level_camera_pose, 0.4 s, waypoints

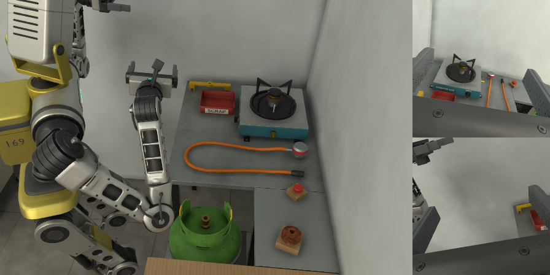R -146 587 923, -3 7 100, 99 10 2, 110. L -251 528 1244, 99 7 -11, -11 -5 -99, 110. Base. Camera 1017, 1 68 73, 100 -1 0
R464647481497507600599510502110 L437632561599507489489495401110 B500500500

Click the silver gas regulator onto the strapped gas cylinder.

B500500383
